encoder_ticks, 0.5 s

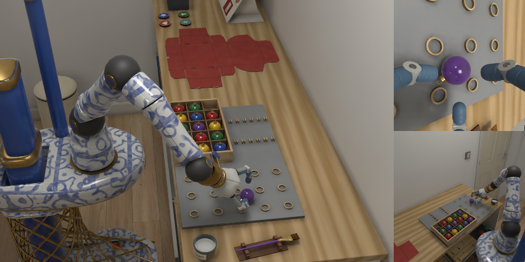R joints 52 33 8 106 55 45 -60, 522 -240 70, 57 33 -75, 77 -52 36, 55, tips 0 -36 137, 31 18 137, -31 18 137. Torso joints 499. Base. Camera 254 -1313 1191, 9 77 -63, 99 -12 0
2636,2418,2137,3252,2679,2564,1362,55,0,-36,137,31,18,137,-31,18,137,499,0,0,2048

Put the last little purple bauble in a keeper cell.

2640,2434,2142,3252,2690,2552,1343,55,0,-36,137,31,18,138,-31,18,137,499,0,0,2048
